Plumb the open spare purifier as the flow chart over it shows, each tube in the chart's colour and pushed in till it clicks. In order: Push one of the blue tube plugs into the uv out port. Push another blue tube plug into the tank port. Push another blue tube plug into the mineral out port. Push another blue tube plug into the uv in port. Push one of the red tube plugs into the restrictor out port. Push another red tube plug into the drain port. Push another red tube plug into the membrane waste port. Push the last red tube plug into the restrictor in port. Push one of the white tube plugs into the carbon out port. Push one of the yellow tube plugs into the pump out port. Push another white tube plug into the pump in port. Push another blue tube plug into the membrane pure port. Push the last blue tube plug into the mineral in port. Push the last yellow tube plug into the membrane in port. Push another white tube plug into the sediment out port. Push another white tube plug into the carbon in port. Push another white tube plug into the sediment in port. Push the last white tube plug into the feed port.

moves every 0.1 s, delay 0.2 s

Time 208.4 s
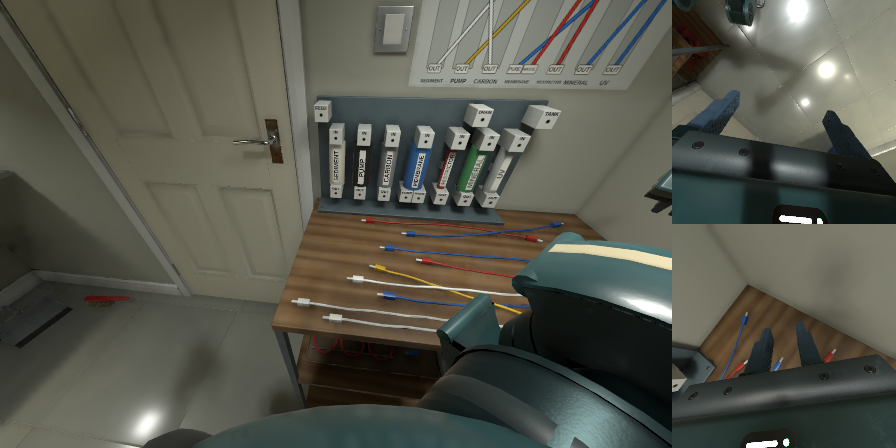C538 R672569347559567545560500420030e620553252 L383565231501600500417501444110e382539162 E466538

R495524534
R494527538e501503533
R494528540e499504535
R494528539e498502536
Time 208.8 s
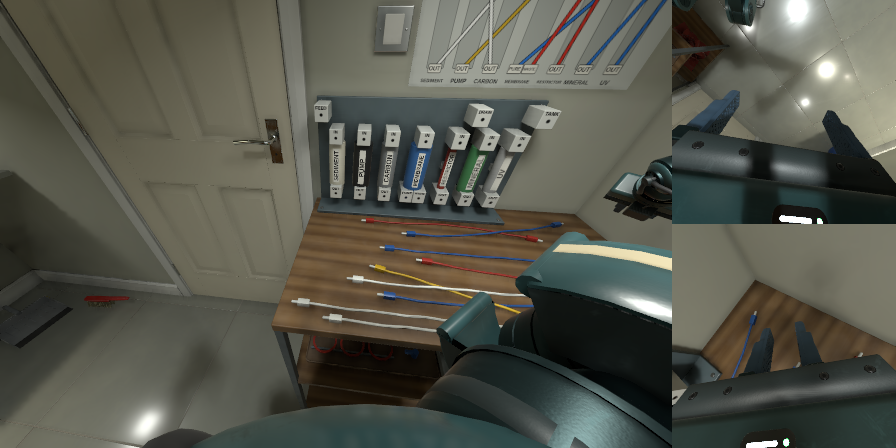C538 R669578360560567544560500420030e621553262 L383565231501600500417501444110e382539162 E466538

R495528538e496501535
R496528536
R498525532
R499523526500501500500
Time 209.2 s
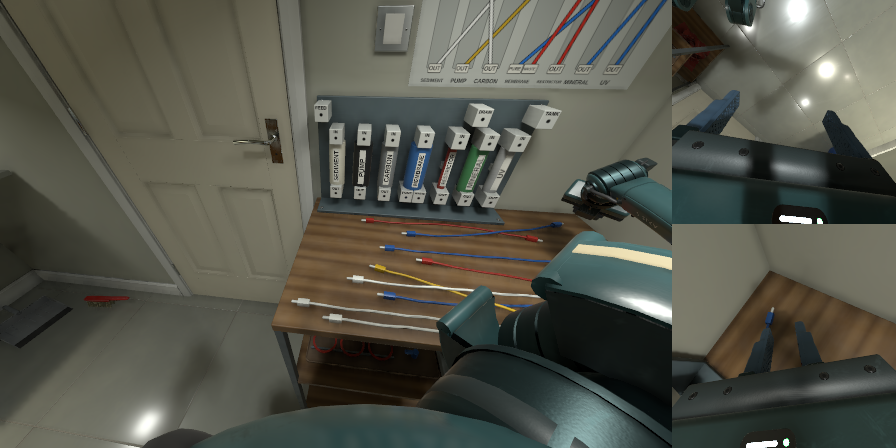C538 R667590377560567544560500420030e620555277 L383565231501600500417501444110e382539162 E466538

R500518518
R501513512
R502507505
hold
